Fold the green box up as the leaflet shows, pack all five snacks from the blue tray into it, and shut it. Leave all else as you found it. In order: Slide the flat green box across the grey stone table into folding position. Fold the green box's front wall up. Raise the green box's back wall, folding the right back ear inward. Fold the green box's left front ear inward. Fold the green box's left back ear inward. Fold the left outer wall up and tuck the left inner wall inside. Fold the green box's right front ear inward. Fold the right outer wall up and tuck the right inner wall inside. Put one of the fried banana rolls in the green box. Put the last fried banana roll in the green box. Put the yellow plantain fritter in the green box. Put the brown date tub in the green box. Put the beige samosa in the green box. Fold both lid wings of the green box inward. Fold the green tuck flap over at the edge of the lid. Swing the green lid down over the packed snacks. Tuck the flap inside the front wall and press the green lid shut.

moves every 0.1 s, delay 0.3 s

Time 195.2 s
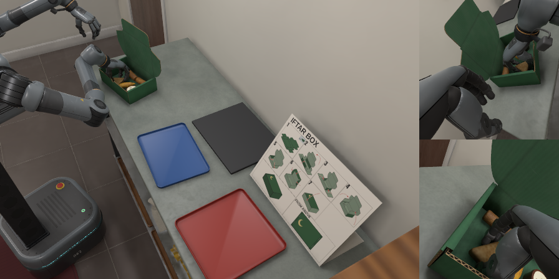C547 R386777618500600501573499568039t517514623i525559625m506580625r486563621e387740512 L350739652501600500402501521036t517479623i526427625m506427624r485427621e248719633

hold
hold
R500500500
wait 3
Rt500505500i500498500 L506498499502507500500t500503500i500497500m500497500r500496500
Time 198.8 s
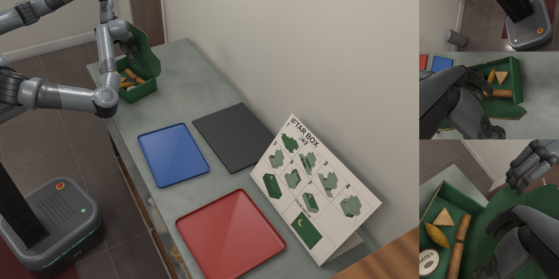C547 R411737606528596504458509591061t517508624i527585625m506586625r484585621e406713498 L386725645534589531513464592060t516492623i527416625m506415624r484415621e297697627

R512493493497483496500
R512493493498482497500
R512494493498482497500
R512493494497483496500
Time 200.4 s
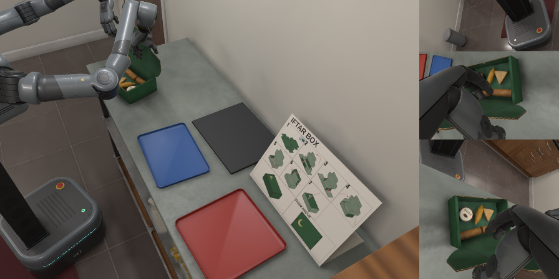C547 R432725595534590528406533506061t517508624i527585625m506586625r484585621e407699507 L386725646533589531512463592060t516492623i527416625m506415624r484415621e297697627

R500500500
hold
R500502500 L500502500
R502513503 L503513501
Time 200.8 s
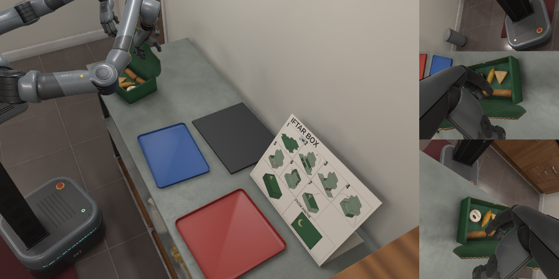C547 R434724594533589531407536494061t517508624i527585625m506586625r484585621e407696508 L386725646533589531512463592060t516492623i527416625m506415624r484415621e297697627

R503526505 L506525503
R504532506500501500500 L508531504
R504530506501503501500 L507529502499498499500
R499517503504508503500 L503517499497492497500
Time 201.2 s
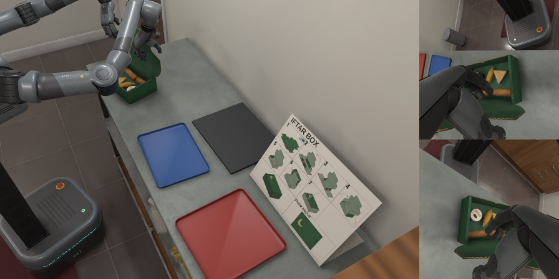C547 R435729595533589531407536494061t517508624i527585625m506586625r484585621e407699509 L387730646533589531512463592060t516492623i527416625m506415624r484415621e298699626

R495504499506513504500 L499504495495486495500
R493496497506516505500 L497497493494484494500e481512509
R493496498506516505500 L497497493494484494500e480511509
R493498499507516506500 L498497494493484494500
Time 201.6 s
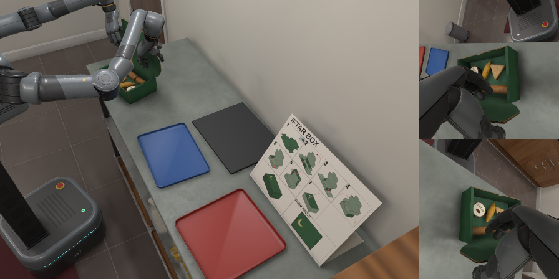C547 R435737597533589531406533506061t517508624i527585625m506586625r484585621e407704506 L389738646533589531500467594060t516492623i527416625m506415624r484415621e296704627

R493499499507516506500e502506480 L499498493493484494500
R491498500506516506500 L499498492494484494500
R490498500506516505500t501502500 L499497491494484494500t501498500
R490498500507516505500t501505501m500499500r500495500 L500497490493484494500t502497501
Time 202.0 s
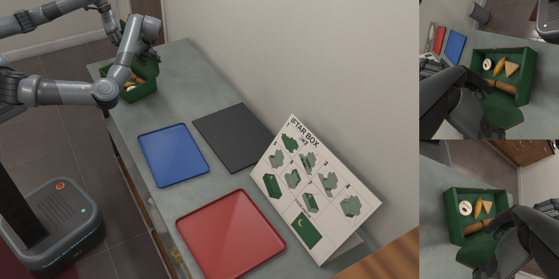C547 R432736596533589531408523532062t516507623i527585625m506586625r484586621e407707498 L388737643533589531475477594061t516493623i527416625m506415624r484414621e288710630

R489497501507517506500i500499500r501494500 L501497489493483494500r500502500
R489498503506517506500t501506500 L502497488494483494500t502496501
R487498506506516505500 L504498487494483494500t502496500r500501501
R484498509506515505500 L507499484494485494500i500502500m500501500r500504500
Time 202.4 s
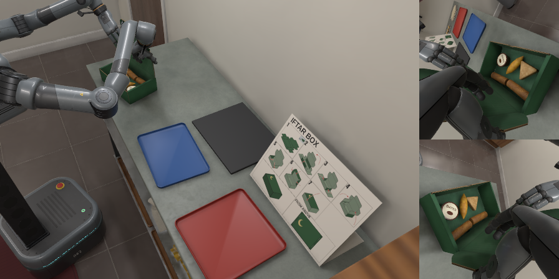C547 R428735596533589531418511555062t516507624i527585625m506585625r484583622e407710489 L388736639533589531451488587062t516494624i527416625m506415624r484415621e281716631

R481498513506514505500 L511498481495486494500t501497500r500505500
R481499516504509503500t501500500i500501500r500505500 L515499479497491496500
R482500518 L516500480
R489500512 L511500487t500497500i500498500m500499500r499494500
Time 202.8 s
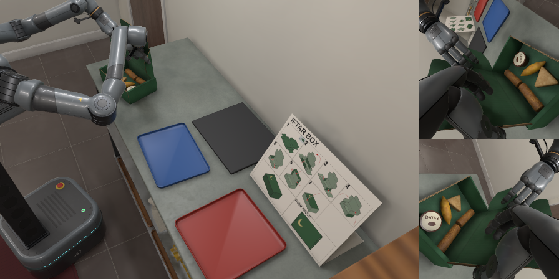C547 R422734600533589531432500574060t516508623i527584625m506585625r484580621e406713485 L391735633533589531432500573061t517494624i527417625m506416625r484419621e278721629

R496500505t500504501
R498500501m500501500 Lt500496500m500498500r500495500
Rt501506501 Lr500497500
Rt501507500m500503500 Lt501495500m500497500r500499500
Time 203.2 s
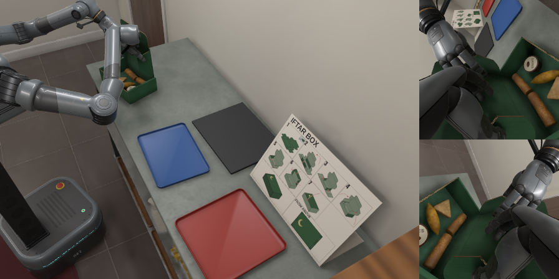C547 R417734604533589531434498576063t517505623i527585625m506583625r484585621e406714488 L395735628533589531429502571061t516494624i527416625m506417625r484417621e281722628

R505501495500499499500 L496501505500502501500
R514501485499497499500t501506500 L487501515501503502500t501494500m500497500
R520502482497493497500t501505500 L484501521503507503500m500499500
R520502486495488495500m500499500 L487502520505512504500m500501500
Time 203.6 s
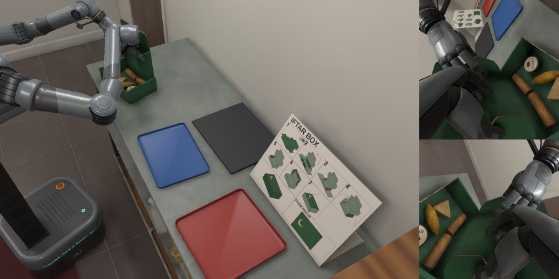C547 R418734604533589532434498575061t517508624i527585625m506585625r484585621e406714488 L394735628534589530430502572061t517493623i527415625m506415625r484415621e281722628

R518499489493485495500 L491500518506515505500
R514493489493484496500t500499500 L491494516506515506500t499500500
R507478486496489497500t499497500 L487479509504511505500t499502500
R499460482t499499500i500501500m500499500e504480493 L482461501t500503500
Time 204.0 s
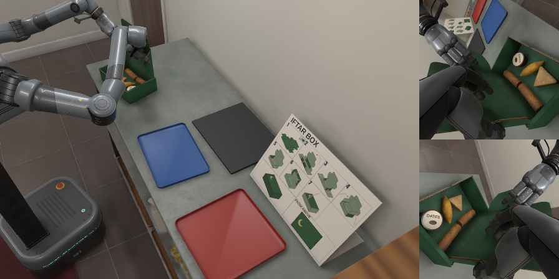C547 R426734597533589531423506564056t517512624i527585625m506585625r484585621e407711487 L389735636534589531442494582057t517489624i527415625m506415625r484415621e279718630

R495457485500504501500t500504500i500495500m500495500r501494500e503480489 L481458498498497500500
R494468492502512503500t500504500i499490500r501490500 L485469502493490499500
R496481501503516505500t500504500m500495500r500495500 L491484507489486499500t500501500
R499491506504518506500t500503500m500495500r500496499 L496494509488485499500
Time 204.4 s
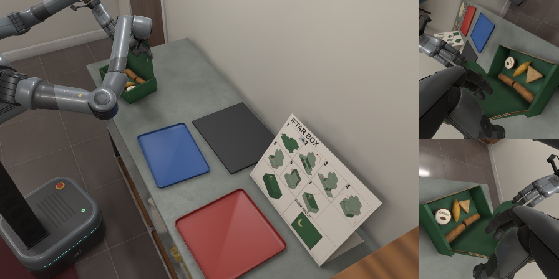C547 R427721591533589531419510557056t517512624i527584625m506583625r484584621e408704485 L382722638533589531449490586059t517491624i527415625m506415625r484415621e277711633

R499494507504518506500t500504500m500495500 L497498509488485499500
R497493506504518506500t500500499i500498500m500499500r500498500 L496498508489485499500
R497492505504517506500t500503499i500497499m500499499 L495497507489484499500
R497493506504517506500t500502500i500500499m500499500 L495498508489484498500
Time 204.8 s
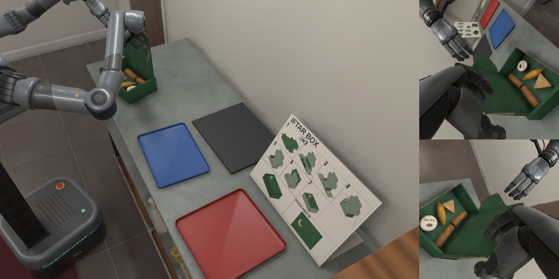C547 R426715592533591527436501576043t517516624i526576625m506577625r485576621e408703482 L379718641529593522432504573060t517491624i527415625m506415625r484415621e274712634

R498494506504518505500i500501500 L496498508489485498500
R498495506505518505500 L497499509489485499500
R498494506505517506500 L496498508489485499500
R498493506504517506500 L496498507489485498500
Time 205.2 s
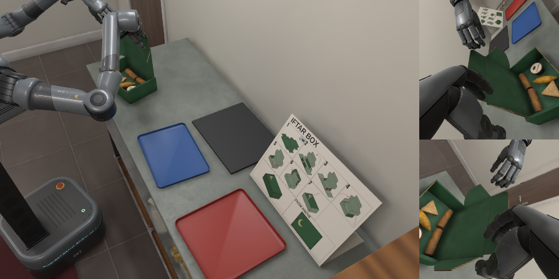C547 R424712594531592523459491591040t517519623i526574624m506575625r485575621e408703481 L377717644527596512417516553060t517491624i527415625m506415625r484415621e270715634

R497493506504518505500 L496498508489485498500
R497493506504518505500 L495498509489485499500
R498494506504517506500 L495498508489485499500e489503500
R498494506504517506500 L496498508489485498500
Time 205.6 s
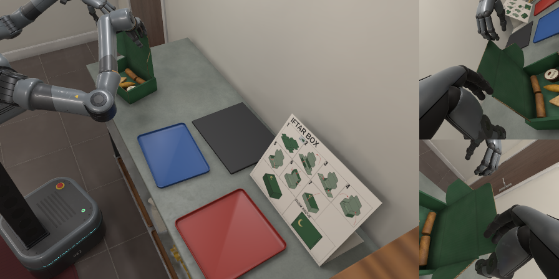C547 R424709597529593521485483597040t517519624i526575625m506575625r485575621e408703481 L376716647527596502408525529060t517491624i527415625m506415625r484415621e266718633

R498493506504518505500 L496498508489485498500
R498493506504518505500 L495499508489485499500
R498493506504518506500 L495499508490485499500
R498494505504517506500 L495498508489485499500
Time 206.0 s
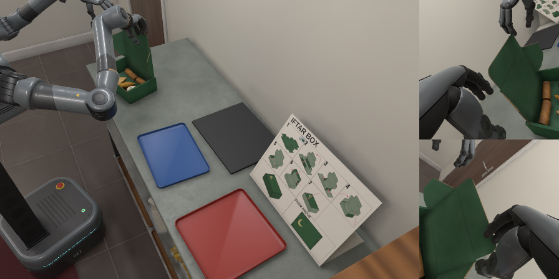C547 R423706599526595519513477596040t517519624i526575625m506575625r485575621e408704485 L374715651530595493405530503060t517491624i527415625m506415625r484415621e262720633

R498494505504517505500 L497498505492489499500
R497493506504518505500
R498493506504518505500
R497493508504517506500 L500500500
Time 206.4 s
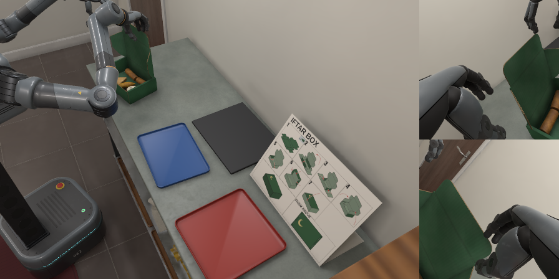C547 R422704602522596519539474588040t517519624i526575625m506575625r485575621e408705490 L372714654534593485407530479060t517491624i527415625m506415625r484415621e259722632

R494495519503514505500e499494526
R490496535502510503500e496492539
R490498533501506501500
R494499518
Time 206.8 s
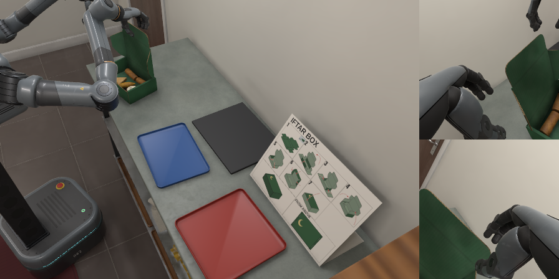C547 R420701606518597519562474574040t517519624i526575625m506575625r485575621e408704499 L372714653534593485407530478060t517491624i527415625m506415625r484415621e259722632

R499500503
hold
hold
hold
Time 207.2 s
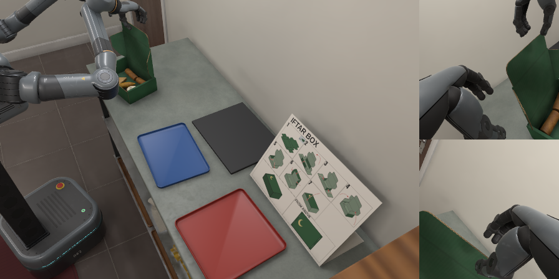C547 R417701616518597518566474570040t517519624i526575625m506575625r485575621e406703509 L372715654534593485407530478060t517491624i527415625m506415625r484415621e259722632

hold
R500500501 L499501501
hold
R500500500
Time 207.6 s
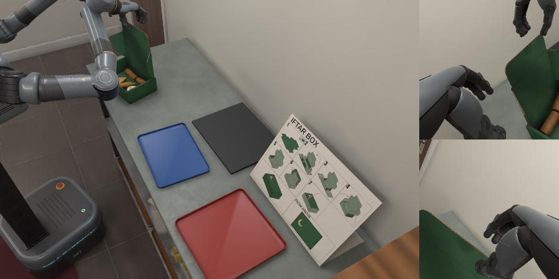C547 R417701615518597519566474570040t517519624i526575625m506575625r485575621e406703508 L372715654534593485407530478060t517491624i527415625m506415625r484415621e259722632

L500499500
hold
R500502500501500500500
R501511501503500498500
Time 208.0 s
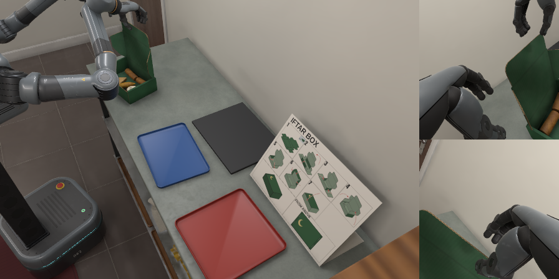C547 R417701615518597519566474570040t517519624i526575625m506575625r485575621e406703509 L372715654534593485407530478060t517491624i527415625m506415625r484415621e259722632

R502519501504500496500t500503500i500496500m500496500r500496500
R503521502503500497500t500505500i499494500m500495500r500495500
R503519503502500498500m500495500r500495500
R502511503t500504500i499494500m500495500r500495500
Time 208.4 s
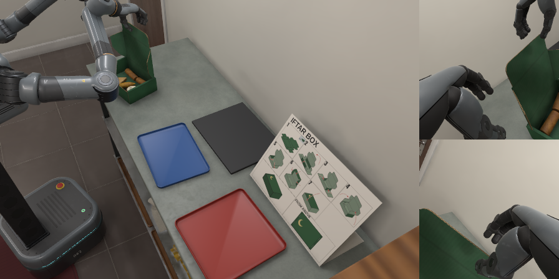C547 R418705616521595522565470569038t517519624i526574625m506574625r485574621e406706507 L372715654534593485407530478060t517491624i527415625m506415625r484415621e259722632

R500504501502500499500t500504500i499494500m500495500r500495500
R499501500502500498500t500504500i499494500m500495500r500494500
R500502499502500498500t500504500i499494500m500494500r500494500
R500502499502500498500t500504500i499494500m500495500r501494500
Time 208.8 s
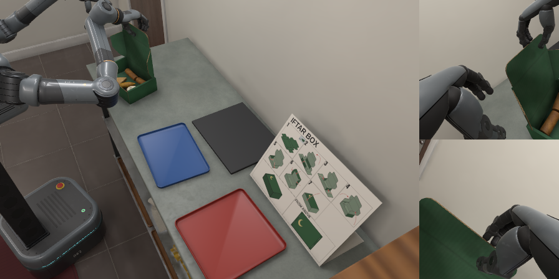C547 R419710617523594525565466568026t517525624i525566625m506567625r486568621e406709505 L372715654534593485407530478060t517491624i527415625m506415625r484415621e259722632

R500501500502500498500t500505500i499494500m500494500r501494500
Rt500505500i499493500m500494500r501494500
R500500500t500505500i499493500m500494500r501494500
Rt499505500m500494500r501494500
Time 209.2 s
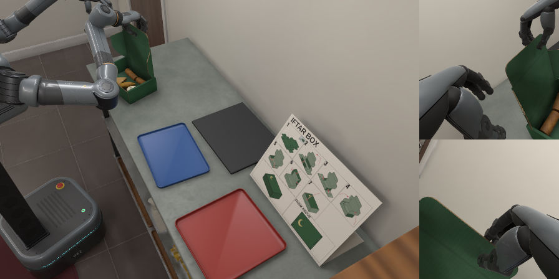C547 R419711617526593527564462567014t517530624i525559625m506561625r486560621e406711504 L372715654534593485407530478060t517491624i527415625m506415625r484415621e259722632

Rt499505500i500496499m500494500
Rt500501500i500496499m500499500r500496499
R500501499501500499500t502514495i499489496m500497498r500495499
R500503499506500495500t504527488i499482492m500494496
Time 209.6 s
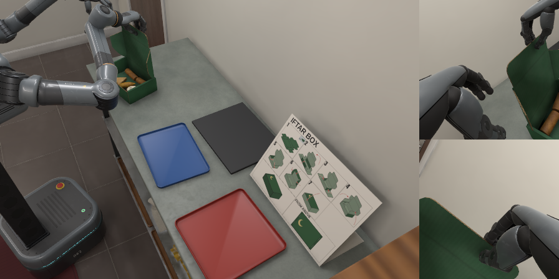C547 R419711617526592528564462567002t517535624i524553626m506553625r487553621e406711504 L372715654534593485407530478060t517491624i527415625m506415625r484415621e259722632

R500505499510500490500t505535482i498478489m500492495r500495498 L500500500
R499507499512500488500r500494497
R499508499513500488500i498478489m500492495
R499510499513499487500i498477489
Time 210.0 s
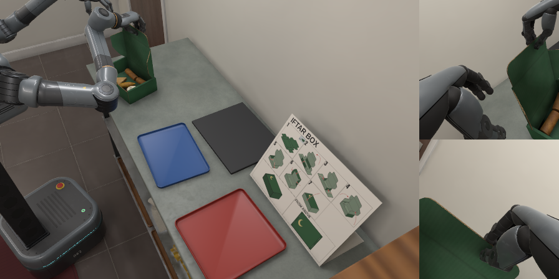C547 R419711617533588535560452564000t517537623i524551625m506551624r487551621e405714501 L372715654534593485407530478060t517491624i527415625m506415625r484415621e259722632

R499511499513499487500m500492496e495517484
R497511497513500488500
R495510496513500488500
R495510495513500488500
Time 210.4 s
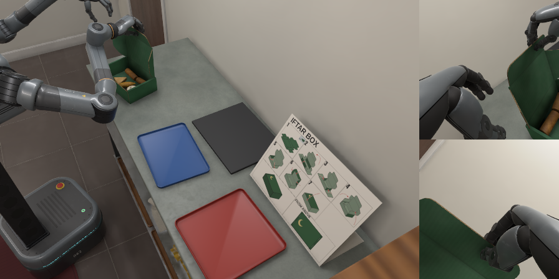C547 R418712616548572550549431553000t517538623i524552625m506551623r487551621e404720494 L371714654534593485407530478060t517491624i527415625m506415625r484415621e259722632

R495510495513500487500
R495511496514500487500
R494512495514499488500e491513491
R494513495513499488500e493510493
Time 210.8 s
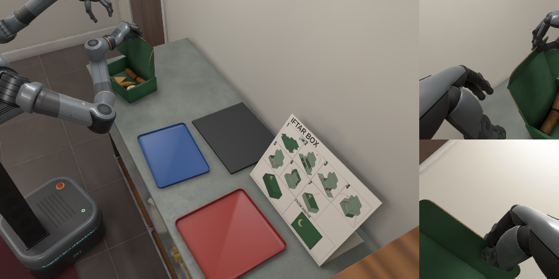C547 R416714614559552562536415538000t516537623i524551625m506551623r487551621e400728489 L372714654534593485407530478060t517491624i527415625m506415625r484415621e259722632

R493515495512499489500e494509495
R493518495508499492500
R493519495503500497500t504524490i499484493m500494497r500496498
R494516497498502503500t501507498i500495498m500498499r500499500
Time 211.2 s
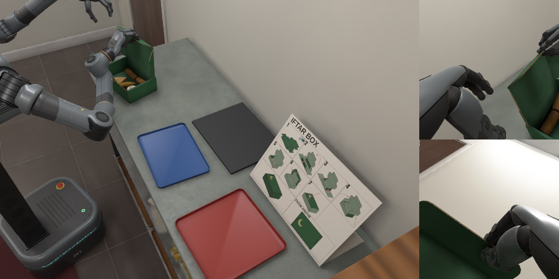C547 R414718612566529569520404521000t516538623i524551625m506551623r487551621e397733486 L372715654534593485407530478060t517491624i527415625m506415625r484415621e259722632

R495512499494504507500t500499500i500501500m500501500r500501500
R496508500492505508500t500499499i500502500m500502500r500502500
R496508501492504508500t500499499i500502500m500502500r500502500
R497509501494502507500t500498500i500501500m500502500r500502500
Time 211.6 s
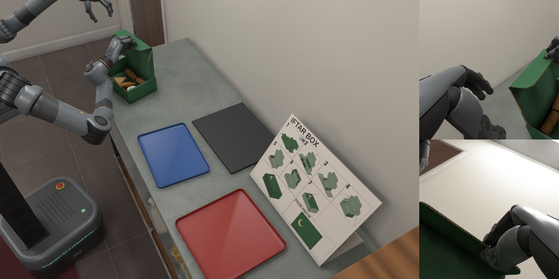C547 R411723610568530567521405521000t516536623i524552625m506552623r487551621e395736485 L372714654534593485407530478060t517491624i527415625m506415625r484415621e259722632

R498510500495500506500t500494500i501507499m500506500r500505500
R498510499495500506500t501488500i501514499m500513500r498519501
R499509500495500506500t501485500i502520497m500514499r498524500
R499509500495500505500t501491501i502517497m500516500r499515498
